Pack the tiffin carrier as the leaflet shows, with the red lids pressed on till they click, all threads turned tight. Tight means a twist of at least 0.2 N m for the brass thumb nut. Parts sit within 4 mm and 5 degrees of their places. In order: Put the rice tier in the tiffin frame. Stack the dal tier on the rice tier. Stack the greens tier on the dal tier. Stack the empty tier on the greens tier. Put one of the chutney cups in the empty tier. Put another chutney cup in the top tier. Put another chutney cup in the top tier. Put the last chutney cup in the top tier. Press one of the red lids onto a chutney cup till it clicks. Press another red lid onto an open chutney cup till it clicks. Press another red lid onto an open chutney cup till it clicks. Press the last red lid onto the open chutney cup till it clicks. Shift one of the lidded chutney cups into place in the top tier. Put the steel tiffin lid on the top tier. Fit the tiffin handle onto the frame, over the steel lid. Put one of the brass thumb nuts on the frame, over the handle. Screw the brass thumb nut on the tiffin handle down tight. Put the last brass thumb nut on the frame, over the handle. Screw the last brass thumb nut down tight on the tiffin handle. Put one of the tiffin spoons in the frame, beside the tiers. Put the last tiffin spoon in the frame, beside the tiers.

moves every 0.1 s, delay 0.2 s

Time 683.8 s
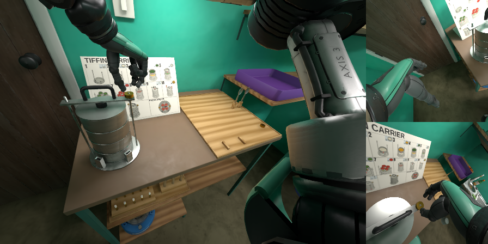C538 R465543344500600500550500587031t515524624i524570625m506570625r490541565l478539559e536492313 L395542271500600500557500418096t515512623i521394624m504394625r487393622l472396602e382544188 E465529

R551511515500492500500e558515504
R550513515500492500500e557524503
R550513514500491500500e556534502
R551514514500491500500e555544500
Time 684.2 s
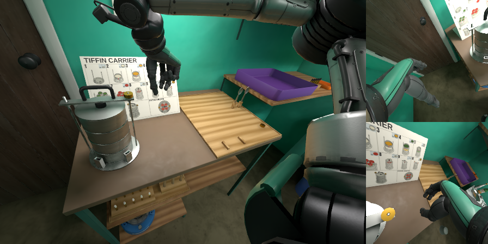C538 R487547350499600500539500592031t515524624i524570625m506570625r490541566l478539559e559496315 L395542271500600500557500418096t515512623i521394624m504394625r487393622l472396602e382544188 E465529

R551513515500492500500e552545494
R550514515500492500500e546547489
R550515515500492499500
R551515515500492499500
